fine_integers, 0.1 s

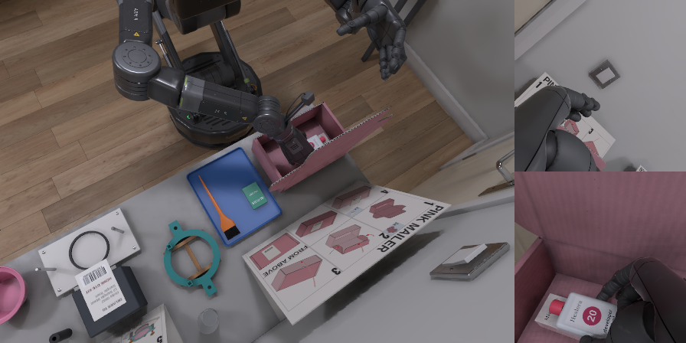R 646 2 48, -10 55 -83, 99 2 -11, 27, tips 15 18 124, 15 73 125, 6 45 62, -10 42 56, -22 42 51. L 606 51 403, 34 -94 6, -94 -34 0, 96, tips 15 12 123, 21 -106 124, 4 -106 125, -13 -107 122, -28 -104 102. Base. Camera 822 -371 851, -22 23 -95, 50 86 9
64570,157,4841,-18584,-18346,-4483,2653,1508,1779,12439,1547,7333,12529,610,4532,6236,-996,4229,5625,-2164,4165,5115,60589,5134,40304,14100,-9947,14942,9600,1504,1197,12309,2112,-10563,12425,397,-10618,12530,-1256,-10692,12154,-2815,-10436,10223,0,0,0

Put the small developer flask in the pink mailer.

64546,164,4694,-18591,-18362,-4486,1180,1612,2831,12239,1602,6335,12329,612,4534,6228,-1044,4182,5673,-2097,4079,5178,60603,5151,40282,14101,-9951,14943,9600,1502,1195,12310,2112,-10562,12425,397,-10616,12531,-1257,-10691,12154,-2815,-10435,10223,8,-18,1
